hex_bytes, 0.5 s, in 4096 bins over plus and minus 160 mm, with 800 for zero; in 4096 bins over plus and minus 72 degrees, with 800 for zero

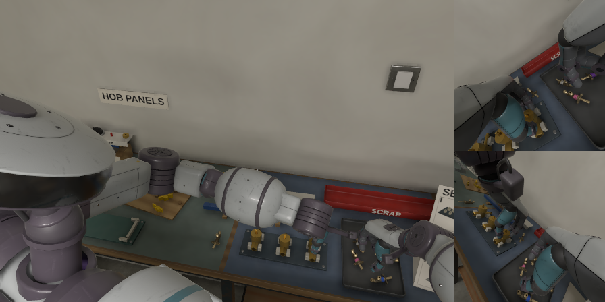R 372 856 655, -8 99 9, -19 -11 98, 28, tips 21 24 153, 22 91 155, 9 54 93. L 242 890 735, 1 100 1, -26 1 -97, 27, tips 21 -33 153, 33 -79 154, 8 -81 154. Base. Camera 954, -2 59 81, 100 3 0

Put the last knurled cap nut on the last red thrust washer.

800800800800800800C4E8008008008008008008008008007F88198137FD7FCD18E708027F27F980B80F7FB8028137F6800800800
